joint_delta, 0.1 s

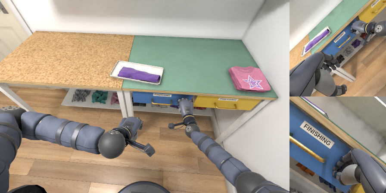R joints 20 18 -45 58 -103 -27 139, 645 -163 690, 71 9 -70, 69 8 72, 0, tips 16 42 124, 21 52 125, 4 45 123, -12 48 121, -27 53 109. L joints 53 39 -97 136 7 -87 89, 360 62 835, 6 -5 -100, -98 20 -7, 50, tips 15 -14 124, 21 -79 125, 4 -80 125, -13 -80 122, -27 -82 109. Torso joints 697. Base. Head 5 52. Camera 122 7 1402, 62 5 -79, 9 -100 0

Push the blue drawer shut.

R514498494483495503515500t500504498i500499500m499506503r499503501l500500500 L501500501497503503499501t500500500i500500501m500500500r500500500 B500500500
